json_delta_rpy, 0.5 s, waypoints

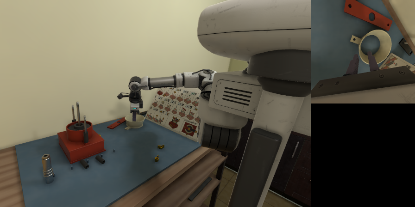R 773 -113 992, 23 -18 -95, 75 -59 30, 27. Base. Camera 90 435 1362, 65 -69 -30, -71 -70 7

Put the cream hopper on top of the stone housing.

{"arm": {"position": {"x": -1.4, "y": -4.1, "z": -6.5}, "rotation": {"roll": 0.0, "pitch": 0.1, "yaw": -0.1}}, "base": {"forward": -0.1, "left": 0.4, "turn_left": 0.0}}
